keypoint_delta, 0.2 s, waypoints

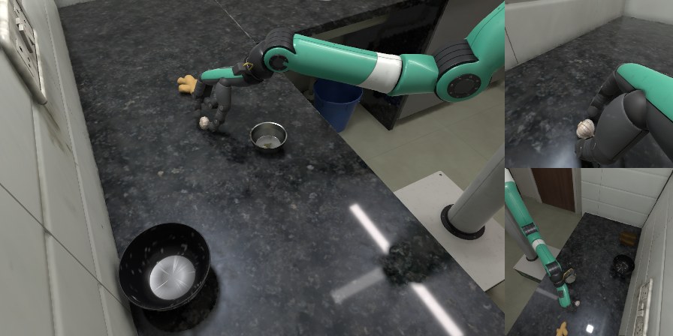R -132 588 651, -36 88 -31, -69 -3 72, 26, tips 22 25 153, 22 90 155, 8 54 93. Camera 615, -2 77 63, 100 2 0

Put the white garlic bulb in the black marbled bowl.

R497502497497500503504500497t500500500i500500500m500500500
